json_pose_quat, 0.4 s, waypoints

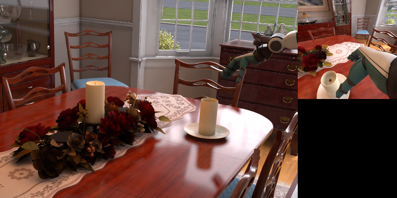R 744 -448 1020, 36 44 -82, 78 -63 0, 96, tips 15 -12 123, 21 104 125, 3 106 125, -13 107 121. Camera 224 1232 1406, 46 -84 -28, -87 -49 5
{"arm": {"position": [0.744, -0.448, 1.020], "rotation": [0.127, -0.862, -0.411, -0.269], "gripper": 0.096, "thumb": [0.015, -0.012, 0.123], "index": [0.021, 0.104, 0.125], "middle": [0.003, 0.106, 0.125], "ring": [-0.013, 0.107, 0.121]}}

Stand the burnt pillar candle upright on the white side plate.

{"arm": {"position": [0.739, -0.453, 1.030], "rotation": [0.129, -0.861, -0.412, -0.269], "thumb": [0.015, -0.013, 0.123], "index": [0.021, 0.106, 0.124], "middle": [0.004, 0.106, 0.125]}}
